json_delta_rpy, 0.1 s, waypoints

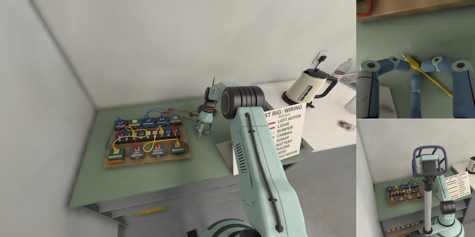R 532 -38 865, -36 26 -90, 72 -54 -44, 22, tips 0 -19 133, 16 10 132, -16 10 133. Base. Camera 49 196 1554, 67 -12 -73, -18 -98 0

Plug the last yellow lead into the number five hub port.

{"arm": {"position": {"x": -2.0, "y": 0.4, "z": -12.0}, "rotation": {"roll": 0.1, "pitch": -0.3, "yaw": -0.1}, "thumb": {"thumb_x": 0.0, "thumb_y": 0.6, "thumb_z": -0.9}, "index": {"index_x": 0.2, "index_y": 0.2, "index_z": 0.1}, "middle": {"middle_x": -0.2, "middle_y": 0.2, "middle_z": 0.2}}, "base": {"forward": 0.6, "left": 0.6, "turn_left": 0.0}}
